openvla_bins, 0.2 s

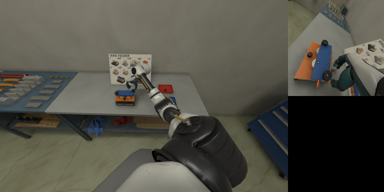R -100 -70 830, 0 68 74, -93 -28 25, 39, tips 10 20 124, 24 75 125, 7 74 125, -10 40 66, -21 39 60. Base. Head -43 47. Camera 675, 0 -68 -73

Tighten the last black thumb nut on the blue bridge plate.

134 132 123 128 128 128 111 132 129 127 128 128 128 128 128 128 128 128 128 128 128 128 128 128 128 128 128
